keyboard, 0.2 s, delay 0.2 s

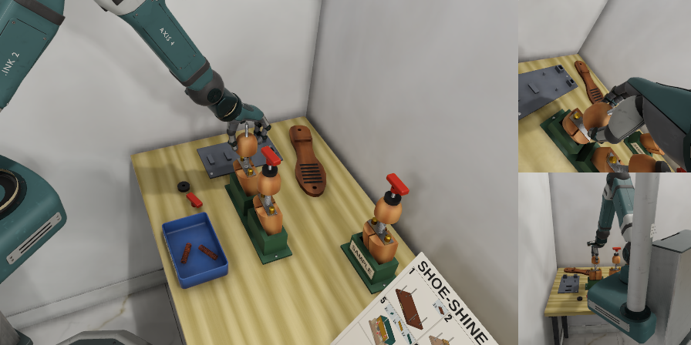R -7 705 842, 0 100 0, 82 0 57, 48, tips 15 16 124, 21 79 125, 4 79 125. Base. Camera 1687, 3 69 72, 100 -4 0

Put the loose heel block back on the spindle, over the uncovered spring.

> z2 thumb 0 -9 1 index 0 7 1 middle 0 5 0
